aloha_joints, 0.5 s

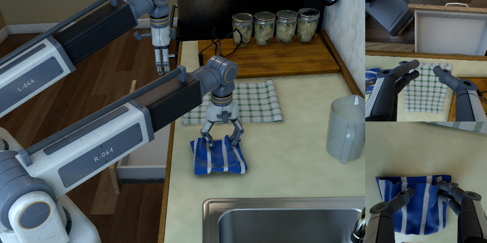R joints 2 92 141 0 -92 32, 613 -188 935, 1 -1 -100, 83 -56 1, 44, tips 0 -31 146, 12 31 147, -12 29 147. L joints -7 104 197 0 -105 -128, 643 94 1068, 0 0 -100, 71 71 -1, 26, tips 0 23 145, 12 -21 147, -12 -21 146. Torso joints 649. Camera -27 -782 1693, 50 61 -61, 73 -67 -7
[-0.125, 1.824, 0.197, 0.005, -1.827, -2.232, 0.21, 0.000, 0.023, 0.145, 0.012, -0.021, 0.147, -0.012, -0.021, 0.146, 0.029, 1.608, 0.141, -0.008, -1.601, 0.566, 0.35, 0.000, -0.031, 0.146, 0.012, 0.031, 0.147, -0.012, 0.029, 0.147, 0.649]

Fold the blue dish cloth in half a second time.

[-0.125, 1.824, 0.197, 0.005, -1.827, -2.232, 0.21, 0.000, 0.022, 0.145, 0.012, -0.021, 0.147, -0.012, -0.021, 0.146, 0.039, 1.606, 0.149, -0.007, -1.600, 0.556, 0.78, 0.000, -0.056, 0.145, 0.012, 0.055, 0.146, -0.012, 0.056, 0.146, 0.649]
